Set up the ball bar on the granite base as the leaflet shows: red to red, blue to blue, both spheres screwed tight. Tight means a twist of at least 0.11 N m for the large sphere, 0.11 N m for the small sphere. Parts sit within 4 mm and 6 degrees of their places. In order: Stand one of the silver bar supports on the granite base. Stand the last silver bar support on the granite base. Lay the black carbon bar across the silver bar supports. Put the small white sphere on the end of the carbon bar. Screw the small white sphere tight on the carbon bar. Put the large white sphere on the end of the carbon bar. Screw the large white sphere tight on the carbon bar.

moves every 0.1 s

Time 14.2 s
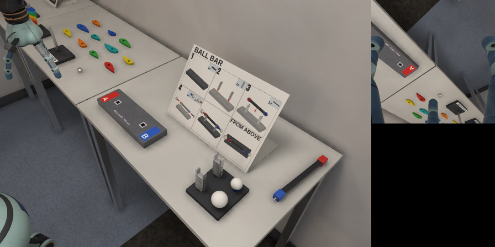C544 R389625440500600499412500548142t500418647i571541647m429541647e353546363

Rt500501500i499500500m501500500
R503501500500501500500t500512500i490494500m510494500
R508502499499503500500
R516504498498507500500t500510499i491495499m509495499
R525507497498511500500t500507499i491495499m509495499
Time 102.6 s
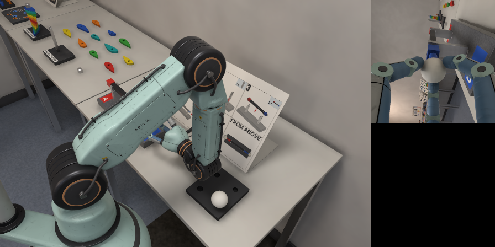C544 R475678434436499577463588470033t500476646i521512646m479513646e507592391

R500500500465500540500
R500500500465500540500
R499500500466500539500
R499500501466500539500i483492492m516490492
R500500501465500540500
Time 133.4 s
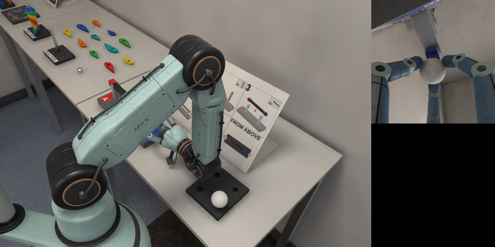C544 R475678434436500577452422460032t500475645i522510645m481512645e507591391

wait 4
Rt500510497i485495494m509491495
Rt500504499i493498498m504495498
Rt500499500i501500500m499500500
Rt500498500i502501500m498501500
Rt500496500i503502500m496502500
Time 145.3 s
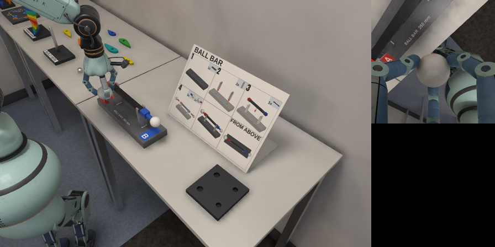C544 R431657450500600500444500417045t500470646i526515647m474515646e359548431

B519525509
B521528509
B520526509
B516521507
B509513504
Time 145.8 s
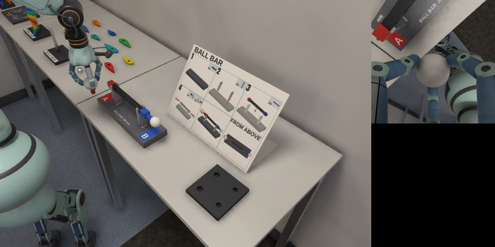C544 R416657464500600500446500416045t500470647i526515646m474515646e346548442

hold
hold
hold
hold
hold
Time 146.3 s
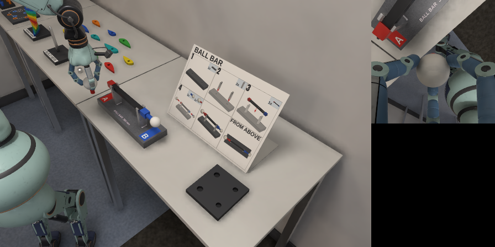C544 R416657463500600500446500416045t500470647i526515646m474515646e345548442

hold
hold
R500501501499496502500
R498502503499491504500
R497503504498484508500i483489493
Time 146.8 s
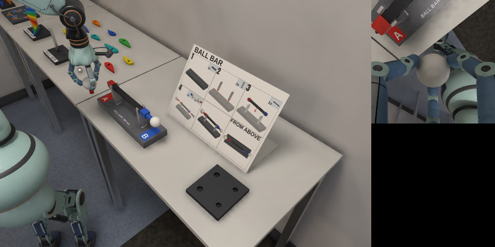C544 R415657464496600499455497411045t500470647i526515647m474515646e346548443

R496504506497476512500
R494506508497469517500
R492507509498465520500
R490507509500464522500
R489506509501464523500
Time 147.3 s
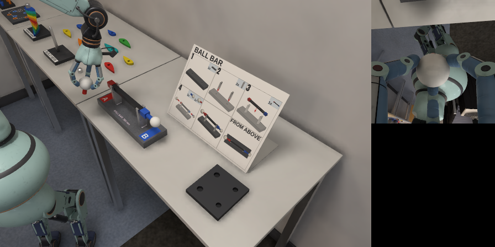C544 R410660468466593484518489402045t500470647i526515647m474515646e362553451

R489505508501464524500
R488504508501464525500
R488504509501465527500
R488504508501467527500
R488504508501467528500
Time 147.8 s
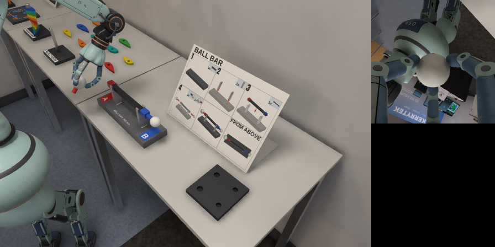C544 R403662472445571455574517435045t500470647i526515647m474515646e376564464

R489503509500467528500
R491504509500467529500
R492505510500467529500
R493505510499468529500
R494505511498468529500
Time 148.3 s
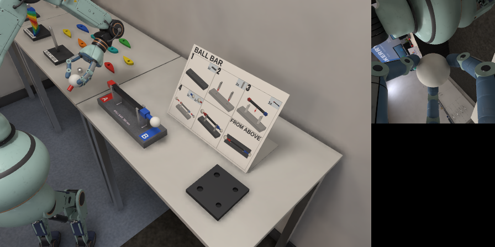C544 R399663476453541422578561486045t500470647i526515647m474515646e380578481

R496506512497469530500
R498507514497469531500
R500508515496470531500
R501509515495471531500
R503510517494471532500
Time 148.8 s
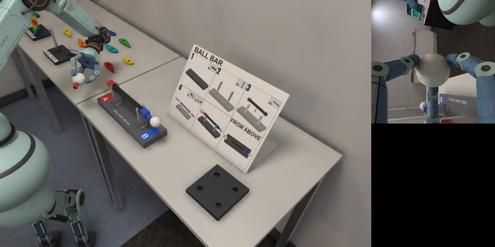C544 R400667484489517402528595513045t500470647i526515647m474515646e374591496

R504510518492472533500
R504510519491473533500
R506511521489473534500
R507511522487475533500
R508511522485476532500
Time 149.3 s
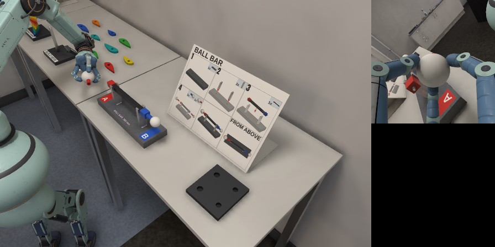C544 R404672495531503405463592491045t500470647i526515647m474515646e363600506

R509512522483476532500
R510512520482478531500i483490492m515490493
R511510518483481527500
R510508514485484521500
R508506508489489514500
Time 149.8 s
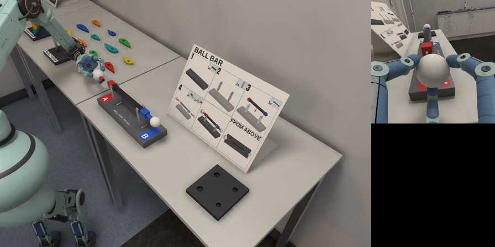C544 R410678505562500421435556449045t500470647i525515646m473514646e356605510

R505504504493494509500
R503502502496497505500
hold
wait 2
Ri485489493m517491493
R501500499
